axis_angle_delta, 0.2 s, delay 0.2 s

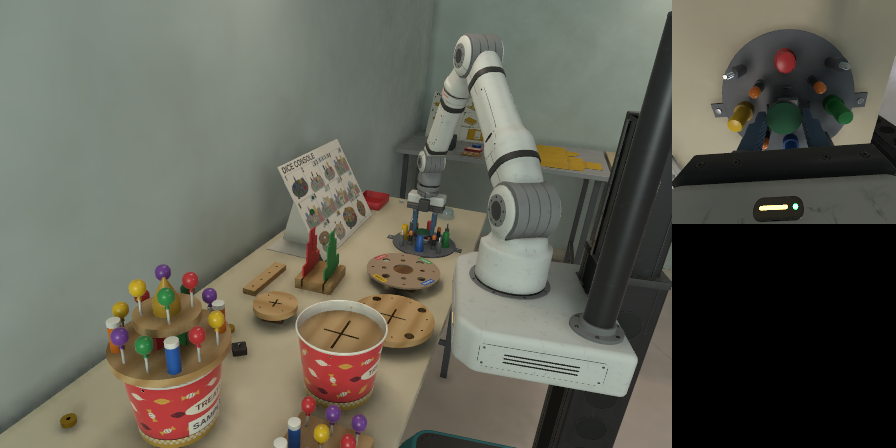R 260 -457 49, 0 0 -100, -99 17 0, 45. Base. Camera 235 964 642, 20 -90 -39, -97 -23 4

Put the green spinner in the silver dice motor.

position: -0.7 -0.1 -0.4; gripper: 3.5
base: 0.0 0.0 0.0
